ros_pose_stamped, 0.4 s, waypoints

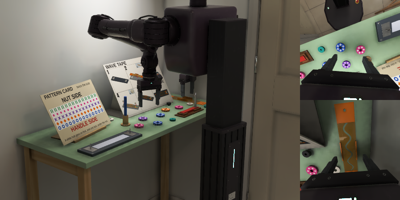R 532 -467 44, 0 0 -100, 15 -99 0, 80. L 344 9 112, 0 1 -100, 27 96 1, 80. Base. Camera -1259 1475 732, 71 -65 -27, -68 -74 0
right_pose: {position: {x: 0.5324, y: -0.4665, z: 0.0443}, orientation: {x: -0.997, y: -0.074, z: 0.000, w: 0.001}}
right_gripper: {position: 0.0802}
left_pose: {position: {x: 0.3444, y: 0.0089, z: 0.1124}, orientation: {x: -0.138, y: -0.990, z: -0.005, w: 0.000}}
left_gripper: {position: 0.0800}
base: {forward: 0.0000, left: 0.0000, turn_left: 0.000}

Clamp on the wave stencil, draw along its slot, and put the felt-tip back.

right_pose: {position: {x: 0.5320, y: -0.4663, z: 0.0446}, orientation: {x: -0.997, y: -0.074, z: 0.000, w: 0.001}}
right_gripper: {position: 0.0712}
left_pose: {position: {x: 0.3282, y: -0.0996, z: 0.0891}, orientation: {x: -0.195, y: -0.981, z: -0.001, w: -0.001}}
left_gripper: {position: 0.0681}
base: {forward: -0.0001, left: -0.0001, turn_left: 0.000}
